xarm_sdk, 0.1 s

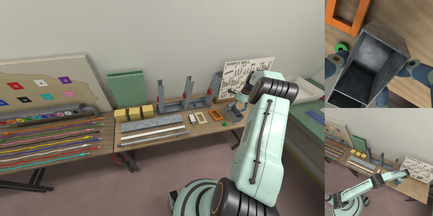R 461 -440 103, -10 7 -99, 6 -100 -8, 52, tips 0 -48 146, 20 18 143, -20 17 143. Base. Head -12 50. Camera 45 194 759, 63 -13 -77, -21 -98 0
arm.set_servo_cartesian([461.3, -440.1, 103.3, -175.4, 5.6, 3.9])
arm.set_gripper_position(309)
arm.move_thumb(0.0, -48.1, 146.5)
arm.move_index(19.8, 17.7, 143.3)
arm.move_middle(-20.4, 17.3, 143.4)
base.move(0.0, 0.0, 0.0)
head.move(-11.9, 50.1)

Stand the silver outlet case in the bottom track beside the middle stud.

arm.set_servo_cartesian([429.9, -416.2, 128.3, -180.7, 5.4, 2.4])
arm.set_gripper_position(217)
arm.move_thumb(0.0, -11.3, 136.0)
arm.move_index(19.5, -6.6, 137.3)
arm.move_middle(-19.8, -6.9, 137.1)
base.move(0.0, 0.1, 0.0)
